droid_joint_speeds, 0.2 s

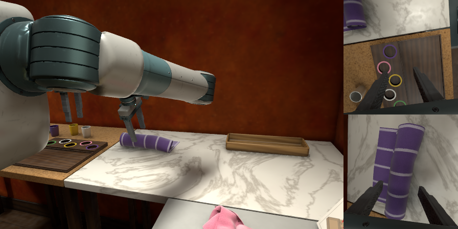R joints 74 23 -84 103 55 -89 -10, 655 -58 81, 36 -1 -93, -93 2 -36, 85. L joints 106 40 -111 115 -83 75 -18, 544 191 173, 0 0 -100, -100 0 0, 60. Torso joints 711. Base. Camera -255 -530 422, 92 31 -25, 31 -95 -4

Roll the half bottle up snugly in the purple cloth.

[-0.11, -0.02, -0.06, -0.16, -0.17, 0.18, -0.06, 0.34, 0.00, 0.00, 0.00, 0.00, 0.00, 0.00, -0.01, 0.53, 0.000, 0.000, 0.000, 0.00]
